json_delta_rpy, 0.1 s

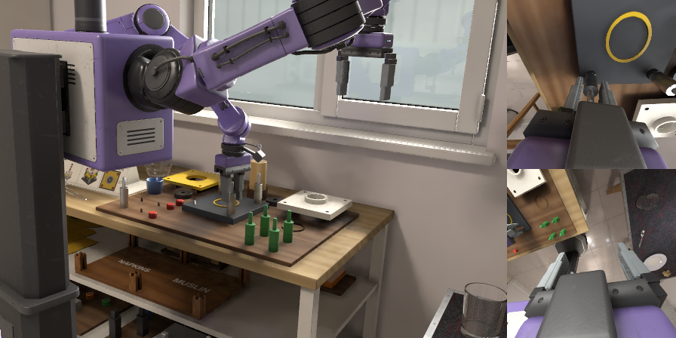R 450 -400 419, 0 0 -100, 0 -100 0, 94. L 477 -5 87, 0 0 -100, 100 -10 0, 33. Base. Camera -537 -947 515, 74 63 -24, 66 -75 4

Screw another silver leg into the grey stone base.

{"left": {"position": {"x": -0.3, "y": 0.2, "z": 0.2}, "rotation": {"roll": 0.0, "pitch": 0.0, "yaw": 0.5}, "grip": 0.00}}
